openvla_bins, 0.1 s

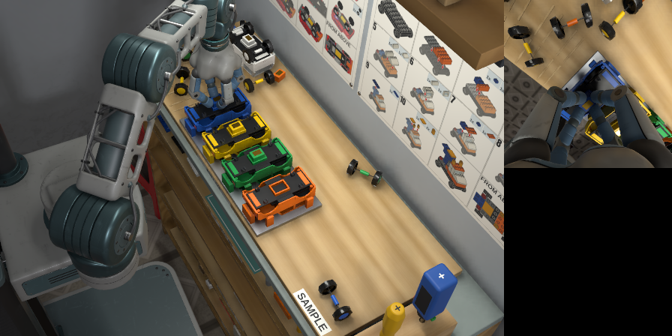R -78 -159 1458, -1 63 78, 48 69 -55, 14, tips 0 -17 157, 20 0 157, 0 16 157, -21 0 157. Base. Camera 1135, 0 -63 -78

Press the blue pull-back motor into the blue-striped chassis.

128 130 131 128 128 128 0 128 128 128 128 128 128 128 128 128 128 128 128 128 128 128
